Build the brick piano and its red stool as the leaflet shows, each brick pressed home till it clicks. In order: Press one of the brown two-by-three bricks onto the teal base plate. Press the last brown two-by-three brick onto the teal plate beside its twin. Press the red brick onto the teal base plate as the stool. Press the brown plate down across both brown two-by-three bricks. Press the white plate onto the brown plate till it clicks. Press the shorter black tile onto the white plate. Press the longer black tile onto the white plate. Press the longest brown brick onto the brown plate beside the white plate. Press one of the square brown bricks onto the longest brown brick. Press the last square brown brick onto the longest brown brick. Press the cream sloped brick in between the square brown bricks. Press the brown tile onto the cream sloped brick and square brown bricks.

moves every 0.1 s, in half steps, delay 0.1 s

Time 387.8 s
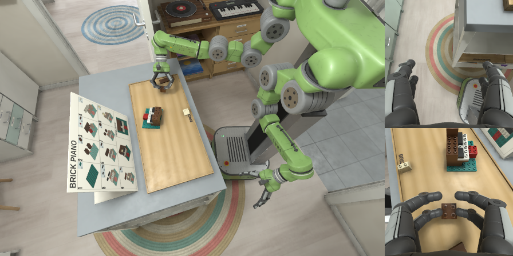C561 R460690420498577436400500503020t518481631i518518631m482520632r482480632e534646448 L572709285448584482469501595126t518574647i518426647m482426647r482574647e586668371

R492490465
R488480443504502500500r500507496
R486474425506502499500m500492496
R485470417508502499500r500508496
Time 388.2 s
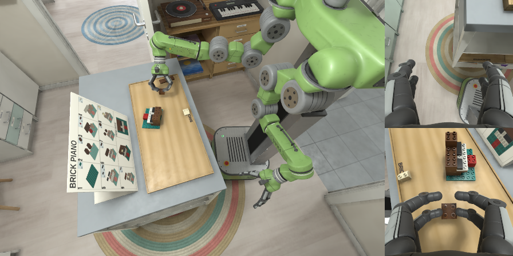C561 R459686409498579438400500504020t518482631i518518631m482520632r482480631e534644443 L572709285448584482469501595126t518574647i518426647m482426647r482574647e586668371

R485468413508502499500r500508496
R487470415506502499500m500491496r500509496
R488474421506502499500m500491495
R487480431504502500500m500490495r500510495
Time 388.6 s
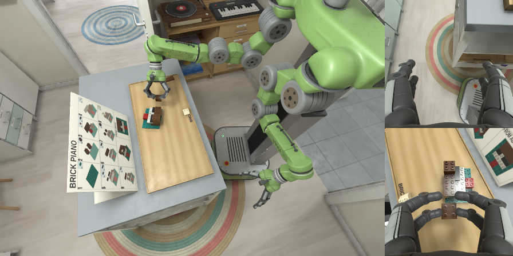C561 R458679392497582442400500505020t518482631i518518631m482520632r482479631e532640436 L572709285448584482469501595126t518574647i518426647m482426647r482574647e586668371

R488488445504502500500m500490495
R490500463m500490494
R492510479m500489494r500511495
R493512493r500511494
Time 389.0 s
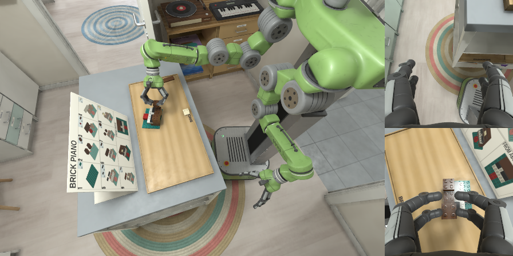C561 R456677381497583445400501506020t518482631i518518631m482520631r482479631e529637429 L572709285448584482469501595126t518574647i518426647m482426647r482574647e586668371

Rm500489494r500512494
Rm500488494
R494504499m500488493r500513494
Rr500513493e520514502
R496514498m500487493
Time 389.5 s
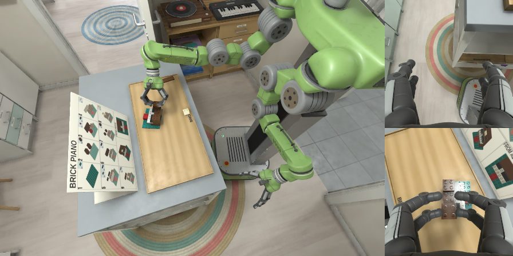C561 R456677381497583444400500506020t518482631i518518631m482520631r482479631e529638429 L572709285448584482469501595126t518574647i518426647m482426647r482574647e586668371

R496524498498500502500m500487493r500514493
R496526498
R494524499m500486492r500515492
R494520499
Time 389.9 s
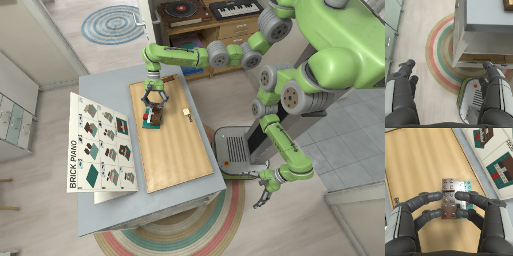C561 R456681381496583444400499506020t518482631i518518631m482520631r482479631e530641430 L572709285448584482469501595126t518574647i518426647m482426647r482574647e586668371

R494514499m500485492
R496512500r500516492
R496510500r500516491
R494510501m500484492r500517491
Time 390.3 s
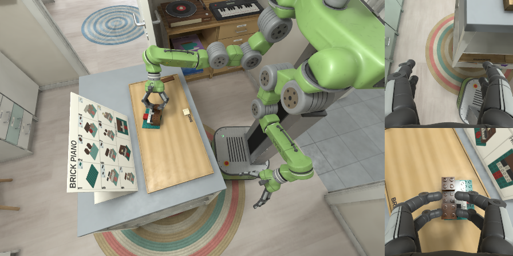C561 R456683381496583444400499506020t518482631i518518631m482520631r482479631e531642430 L572709285448584482469501595126t518574647i518426647m482426647r482574647e586668371

R494512499m500484491
R494514499m500483491r500517491
R494518499r500518490
R494522499
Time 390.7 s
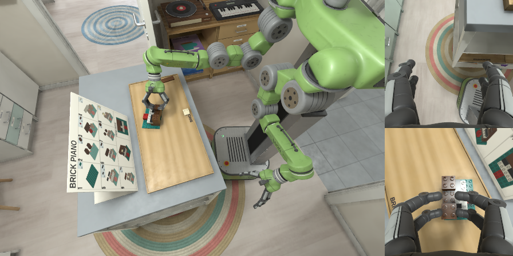C561 R456684381496583444400499506020t518482631i518518631m482520631r482479631e531642430 L572709285448584482469501595126t518574647i518426647m482426647r482574647e586668371

R494524499m500482491r500519490
R494520499r500519490
R494522499m500482491
Rm500481490r500520490
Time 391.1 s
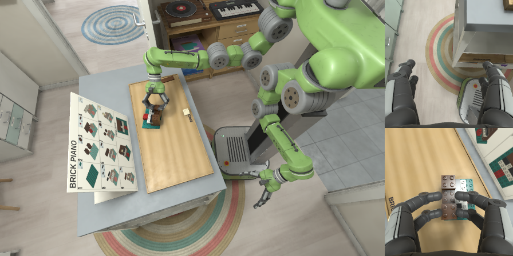C561 R456685381495583444400499506020t518481631i518518631m482520631r482479630e531643429 L572709285448584482469501595126t518574647i518426647m482426647r482574647e586668371

hold
Rr500521490
Rm500480490r500522490
R494520501t500497500i500504500m500484491r500518491
R494514501t500491500i500510500m500490492r500512492
R494510501500498498500t500486501i500514501m500496495r500506495
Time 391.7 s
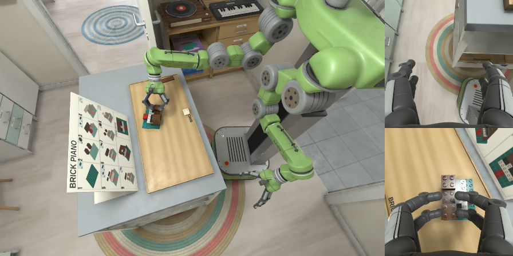C561 R456685381496583444400499506024t518480631i518520631m482520630r482479630e530643429 L572709285448584482469501595126t518574647i518426647m482426647r482574647e586668371

R494506501t500486506i500515506m500501503r500501503
R496502498m500504505r500498505
R496502498m500507507r500494507
R496502498m500509506r500491506
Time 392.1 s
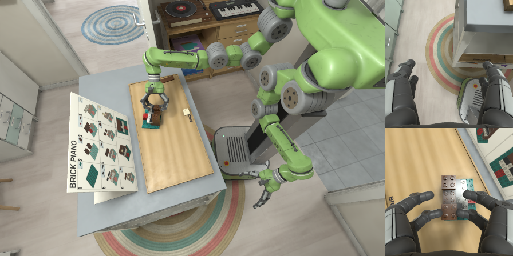C561 R456685381497583444400499505055t518464637i518535636m482523633r482478633e530642429 L572709285448584482469501595126t518574647i518426647m482426647r482574647e586668371

R494498499m500510503r500488503
R494494499m500508501r500490501
R494484501m500506500r500493500
R498474500t500503496i500498496m500501496r500499496
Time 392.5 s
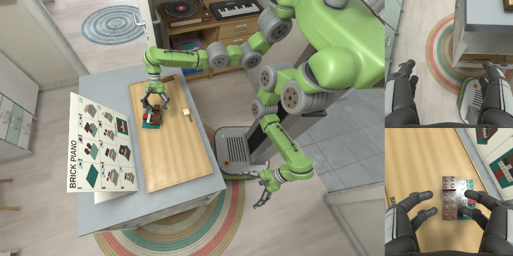C561 R456684381496583444400499505056t518464637i518536637m482533637r482467637e530642429 L572709285448584482469501595126t518574647i518426647m482426647r482574647e586668371

R516470502498494500500t500506494i500495494m500497494r500503494e529498505
R538474502496486498500e541506508
R563492506496478498500t500502497i500496497m500497497r500503497
R581512506494474499500i500498499m500498499
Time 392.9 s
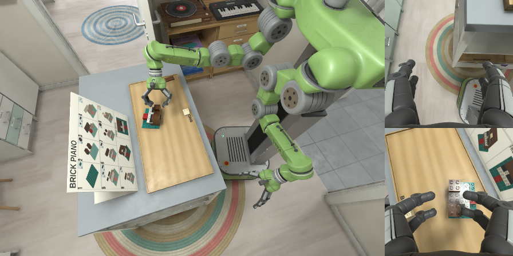C561 R463676381500582442400499499046t518470632i518531631m482532631r482468631e535642431 L572709285448584482469501595126t518574647i518426647m482426647r482574647e586667371

R589524507494472499500
R587528507494472497500t500499503i500496499m500496499r500504499e574528512
R583534505494474497500t500503501i500490497m500490497r500510497
R575538506494474497500t500499500i500499500m500499500r500501500
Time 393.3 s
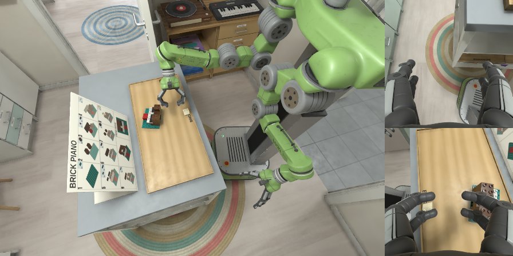C561 R483681383512579440402499479043t518469632i518528630m482529630r482471630e549648433 L572709285448584482469501595126t518574647i518426647m482426647r482574647e586668371

R559540506495476494500t500501498i500503501m500503501r500497501
R541542504496482496500
R520540502498488496500
R504532502
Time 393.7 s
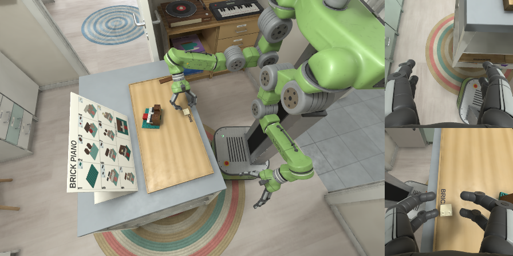C561 R496689384521577440406499465042t518470631i518529630m482529631r482471630e554651434 L572709285448584482469501595126t518574647i518426647m482426647r482574647e586668371

R498520500500498498500i500501500
R496510498
hold
hold
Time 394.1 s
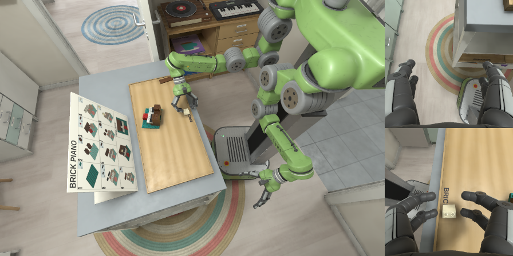C561 R496691384523577440407500464043t518470631i518530631m482530631r482470630e554652434 L572709285448584482469501595126t518574647i518426647m482426647r482574647e586668371

R496514502
R496524502
R496526500
R496524500t500504500i500497500m500497500r500503500
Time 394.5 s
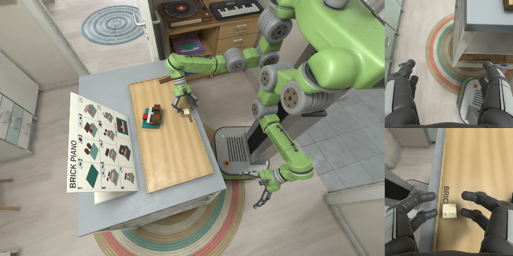C561 R497695384523576440407500464043t518470631i518530631m482530631r482470630e554653434 L572709285448584482469501595126t518574647i518426647m482426647r482574647e586668371

R496520500t500509500i500492500m500492500r500508500
R496514500t500504500i500497500m500497500r500503500
R496508498t500503498i500494497m500493497r500506497
Rt500498500i500498500m500498500r500502500
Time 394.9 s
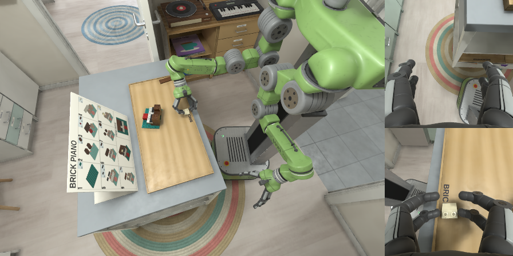C561 R497697384523577440407500464032t518477631i518525630m482525631r482475630e554654434 L572709285448584482469501595126t518574647i518426647m482426647r482574647e586668371

Rt500501501i500496501m500496501r500504501
Rt500502501i500497501m500497501r500503501
Rt500504500i500496500m500496500r500504500
Rt500504500i500497500m500497500r500503500
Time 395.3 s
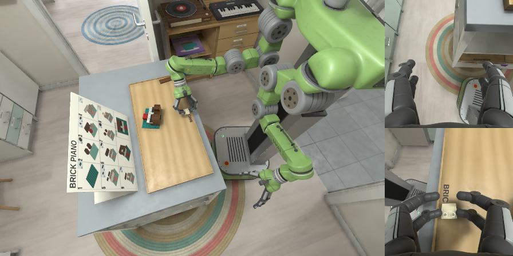C561 R497697384523577440407500464026t518478631i518520630m482520631r482479630e554655434 L572709285448584482469501595126t518574647i518426647m482426647r482574647e586668371

Rt500502499i500496498m500495498r500505498
Rt500507496i500488494m500486493r500514493
R496498500t500512493i500481489m500478487r500522487
R496490500t500510494
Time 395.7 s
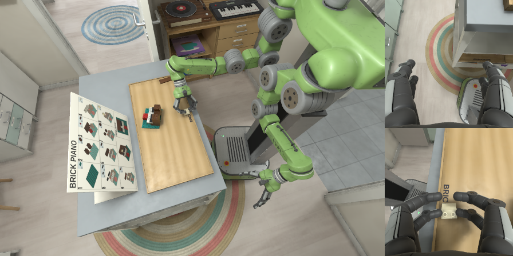C561 R497697384523577440407500464012t518484628i518512627m482520631r482479631e554655434 L572709285448584482469501595126t518574647i518426647m482426647r482574647e586668371

R494482499t500503498i500494497m500481489r500519489
R496480498t500492506i500514509m500497500r500503500
R496482500r500504500
R496488500
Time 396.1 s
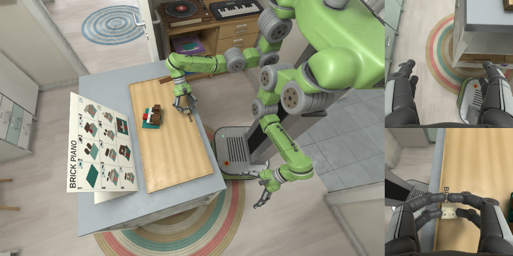C561 R497692384523577440407500464012t518484629i518513629m482520632r482479631e554652434 L572709285448584482469501595126t518574647i518426647m482426647r482574647e586668371

R494494501m500496499r500504499
Rm500495498r500505498
Ri500501500
hold
R496504498m500494497r500506497
R490500497500506500500
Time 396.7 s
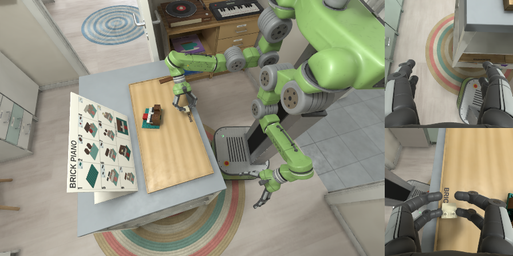C561 R496690384523577440407500464020t518482631i518518631m482521632r482480632e554651434 L572709285448584482469501595126t518574647i518426647m482426647r482574647e586668371

R479498494500514500500m500493497
R473496493500522502500r500507497
R471492493500530502500m500492496
R471492493500536502500r500508496
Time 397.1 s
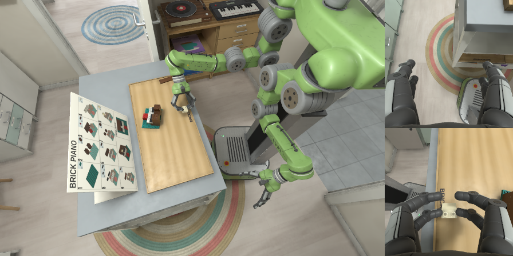C561 R493689383515577438403499476020t518482631i518518631m482521632r482480632e555652434 L572709285448584482469501595126t518574647i518426647m482426647r482574647e586668371

R471492493500538502500m500491496
R469492493500538502500m500491495r500509496
R467492493500538502500
R469492491500536502500m500490495r500509495
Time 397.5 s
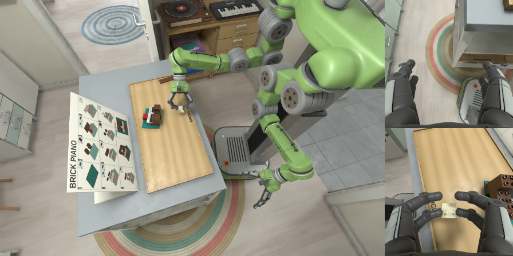C561 R486686382496577437400498504020t518482631i518518631m482520632r482480632e560654435 L572709285448584482469501595126t518574647i518426647m482426647r482574647e586668371

R469492491500536502500r500510495
R469492493502538502500m500489495
R469492495502538502500r500511494
R471492493500536502500m500488494
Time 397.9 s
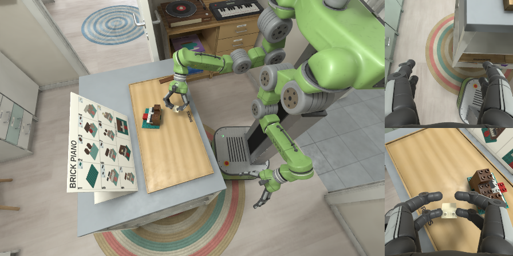C561 R480684380480578440404497529020t518482631i518518631m482520631r482480632e562654434 L572709285448584482469501595126t518574647i518426647m482426647r482574647e586668371

R469492493500536502500
R469494493502538502500r500512494
R469492495502538502500m500487494
R469490495502538502500m500487493r500513493
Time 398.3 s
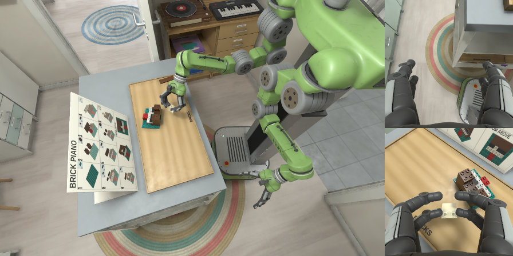C561 R473681379461578451418496557020t518482631i518518631m482520631r482480631e564654432 L572709285448584482469501595126t518574647i518426647m482426647r482574647e586668371

R469492493502538502500
R469494493502536502500m500486493
R469492495502536502500r500514493
R471492495502538500500m500485492r500514492
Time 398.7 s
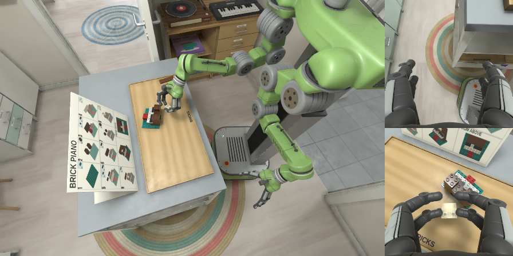C561 R467678378449578464437494578020t518482631i518518631m482520631r482480631e563653429 L572709285448584482469501595126t518574647i518426647m482426647r482574647e586668371

R471494495500538500500
R469494495502536502500r500515492
R469494495502536502500m500484492
R469494495502538500500r500515491
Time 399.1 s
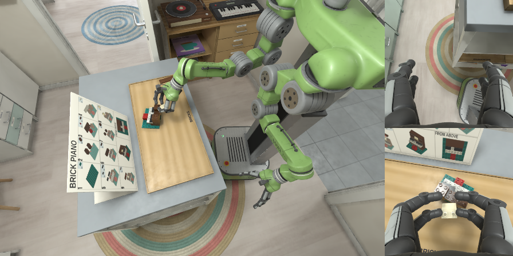C561 R461676378441578481461493592020t518482631i518518631m482520631r482480631e559650424 L572709285448584482469501595126t518574647i518426647m482426647r482574647e586668371

R469496495502538500500m500483491r500516491
R471498495502536500500
R473502495502534500500
R476506497502530500500m500482490r500517490
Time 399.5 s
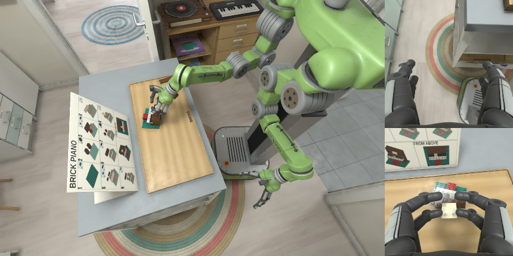C561 R455674378438579499489492599020t518482631i518518631m482520631r482480631e552646417 L572709285448584482469501595126t518574647i518426647m482426647r482574647e586668371

R482510498502524500500
R488516499500516500500r500518490
R494522499500508500500m500481490
R496516500m500481489r500518489
